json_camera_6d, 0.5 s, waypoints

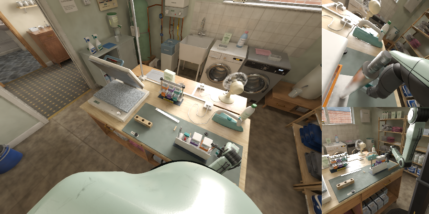R 448 331 823, -2 61 79, 80 -46 38, 55, tips 19 16 149, 30 90 150, 9 90 150, -13 52 67. Base. Camera 944, 0 -63 -78
{"arm": {"position": [0.448, 0.331, 0.823], "rotation": [-0.596, -0.644, 0.480, 0.803, -0.463, 0.376], "gripper": 0.055, "thumb": [0.019, 0.016, 0.149], "index": [0.030, 0.090, 0.150], "middle": [0.009, 0.090, 0.150], "ring": [-0.013, 0.052, 0.067]}, "base": [0.000, 0.000, 0.000]}

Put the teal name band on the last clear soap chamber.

{"arm": {"position": [0.448, 0.314, 0.802], "rotation": [-0.596, -0.644, 0.479, 0.803, -0.463, 0.376], "gripper": 0.071, "thumb": [0.019, 0.009, 0.149], "index": [0.030, 0.100, 0.150], "middle": [0.009, 0.101, 0.150], "ring": [-0.014, 0.050, 0.072]}, "base": [0.000, 0.000, 0.001]}
